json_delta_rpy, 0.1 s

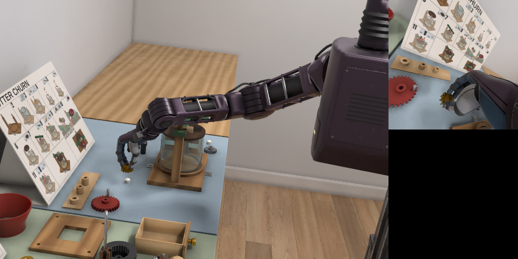R 591 -185 87, 0 0 -100, 92 -39 0, 13, tips 13 27 104, 20 52 106, 4 52 105, -8 34 51, -18 33 45. Base. Camera 157 967 710, 20 -90 -38, -96 -26 10

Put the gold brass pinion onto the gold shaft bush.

{"arm": {"position": {"x": -5.4, "y": -10.9, "z": 19.8}, "rotation": {"roll": 0.1, "pitch": -0.3, "yaw": 0.2}, "grip": 0.00}}
